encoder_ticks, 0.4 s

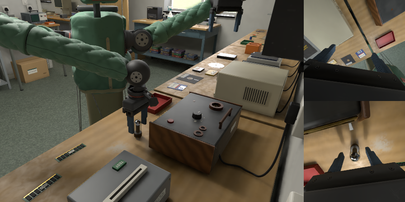R joints 110 12 -110 97 -72 73 -146, 715 147 911, 0 0 -100, 70 -71 0, 66. L joints 24 114 2 117 122 -103 26, 473 561 1219, 0 0 -100, 0 -100 0, 110. Torso joints 537. Camera 1396 63 1365, -87 17 -46, 18 98 2
3298,2189,801,3153,1225,2878,390,66,2317,3341,2075,3375,3439,878,2342,110,537

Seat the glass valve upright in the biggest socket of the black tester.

3297,2189,801,3152,1225,2880,388,22,2317,3341,2075,3375,3439,879,2342,110,537
